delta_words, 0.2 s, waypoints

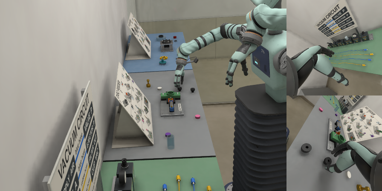R 154 879 1960, 0 100 -1, -51 -1 -86, 37, tips 13 15 104, 20 64 105, 5 65 105. L 276 480 1095, 0 100 0, 73 0 69, 81, tips 13 10 103, 18 -89 104, 3 -90 105. Base. Camera 922, -3 43 90, 100 7 0

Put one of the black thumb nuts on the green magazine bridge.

R left 1 down 11 near 1 tipaway 0 close 5t500504500i500497500m500497500 L right 0t500500500 B500500500
